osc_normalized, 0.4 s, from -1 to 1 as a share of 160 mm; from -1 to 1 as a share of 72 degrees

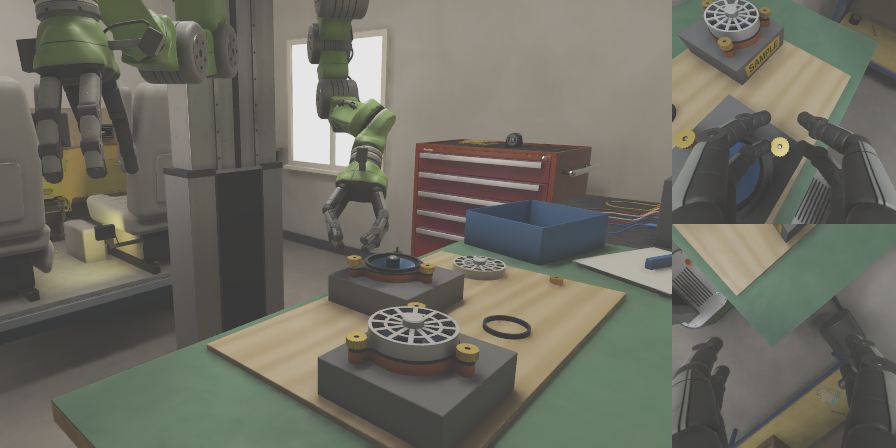R 356 -502 284, 15 2 -99, 78 -61 11, 126, tips 18 -74 147, 18 74 147, -18 74 147, -18 -74 147. L 380 -102 127, 32 -58 -75, -84 -53 6, 27, tips 18 22 147, 18 -22 147, -18 -22 147, -18 22 147. Base. Camera 907 -726 351, -65 72 -23, 74 67 1

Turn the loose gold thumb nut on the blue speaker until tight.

[0.003, -0.001, -0.002, 0.000, 0.000, 0.000, -1.00, 0.000, 0.000, 0.000, 0.000, 0.000, 0.000, 0.000, 0.000, 0.000, 0.000, 0.000, 0.000, -0.054, 0.061, -0.036, 0.324, 0.309, 0.168, 0.56, 0.000, 0.000, 0.000, 0.000, 0.000, 0.000, 0.000, 0.000, 0.000, 0.000, 0.000, 0.000, 0.000, 0.000, 0.000]
